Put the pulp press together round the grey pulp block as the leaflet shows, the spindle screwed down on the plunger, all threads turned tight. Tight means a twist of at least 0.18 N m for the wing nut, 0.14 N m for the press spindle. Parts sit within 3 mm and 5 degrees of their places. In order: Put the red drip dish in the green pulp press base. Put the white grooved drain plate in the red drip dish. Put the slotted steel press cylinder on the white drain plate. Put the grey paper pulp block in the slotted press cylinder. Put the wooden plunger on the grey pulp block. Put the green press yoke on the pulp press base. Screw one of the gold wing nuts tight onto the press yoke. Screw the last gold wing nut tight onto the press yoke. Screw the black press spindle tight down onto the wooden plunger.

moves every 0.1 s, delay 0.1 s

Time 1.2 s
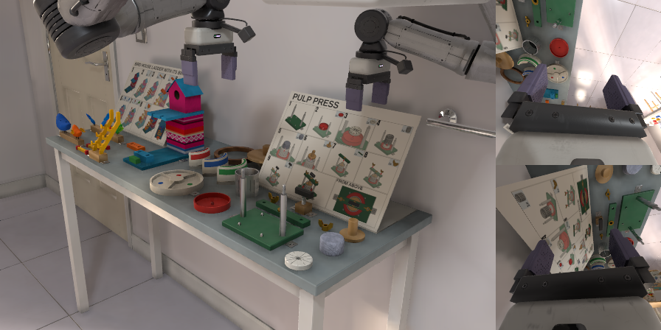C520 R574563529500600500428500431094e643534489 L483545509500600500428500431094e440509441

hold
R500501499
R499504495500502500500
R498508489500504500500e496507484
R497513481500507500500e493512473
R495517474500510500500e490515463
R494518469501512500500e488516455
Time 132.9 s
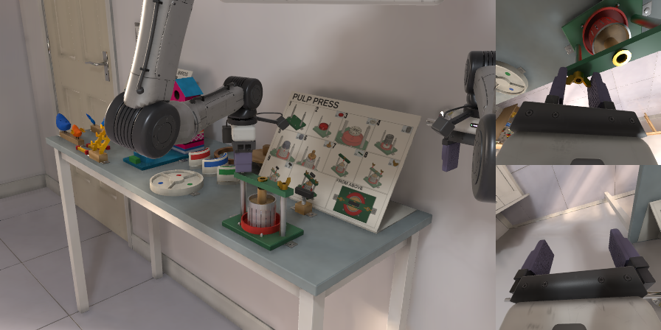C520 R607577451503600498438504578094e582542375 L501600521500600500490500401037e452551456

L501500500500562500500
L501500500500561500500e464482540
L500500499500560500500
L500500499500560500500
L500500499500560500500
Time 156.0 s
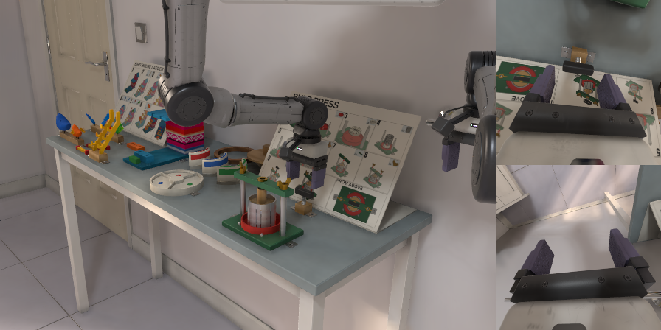C520 R608577451503600498438504578094e582543375 L541616536500600499431500572072e472550497

L499517500
L500511501
L501505501
hold
L500500500
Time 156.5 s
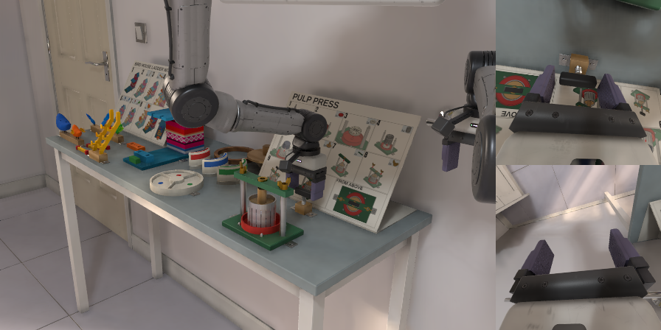C520 R608577451503600498438504578094e582543375 L541623536500600499431500572072e474551496

L499500500501500500473
hold
hold
hold
hold
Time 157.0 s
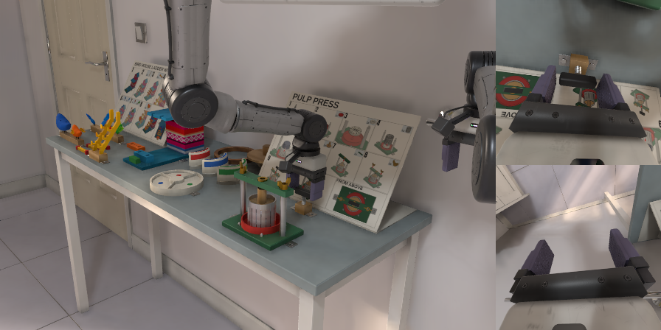C520 R608577451503600498438504578094e582543375 L540623536500600500431500572064e474551496

hold
hold
hold
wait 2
L501494500
L500488500500499500500
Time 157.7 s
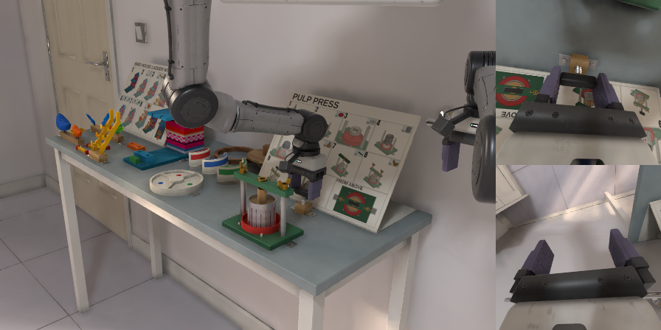C520 R608577451503600498438504578094e582543375 L540623536500600500431500572055e474551496

L500482500500497500500
L500479500499493500500
L499476499500484500500
L497475498500475500500
L492475492500469500500e492504484
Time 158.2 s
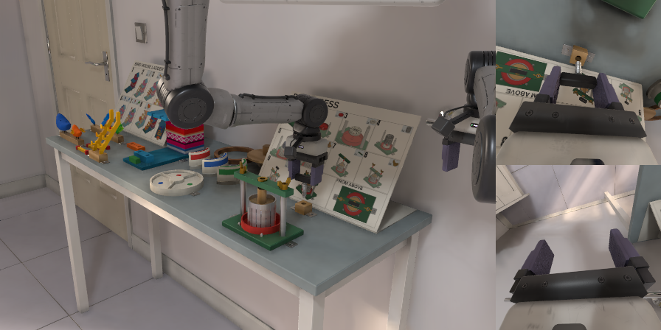C520 R608577451503600498438504578094e582543375 L540612535500600500420500559055e471551495

L487475488500464500500
L483476485500459500500
L482477483500455500500
L480476481500453500500
L477475478499453501500
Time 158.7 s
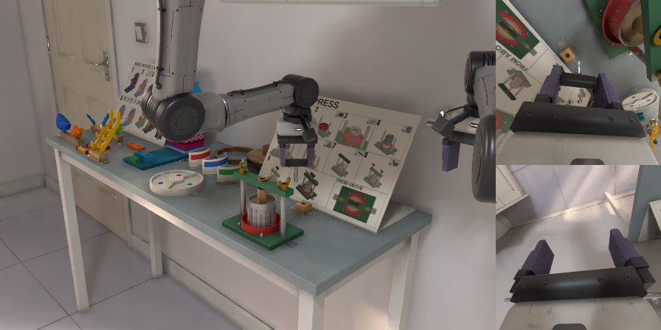C520 R608577451503600498438504578094e582542375 L533599528501600500400501490055e467554481

L476475478499453501500
L477475478500453500500
L478476479500453500500e509500453
L478478479500453501500e514499455
L481481482500454501500e520498458
